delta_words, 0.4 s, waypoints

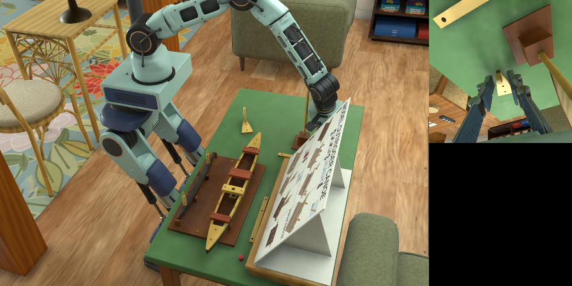R 335 964 1182, 20 91 35, -87 0 50, 30. Base. Camera 1001, -4 64 77, 100 6 0

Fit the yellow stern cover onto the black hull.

R right 0 close 30 B500500500
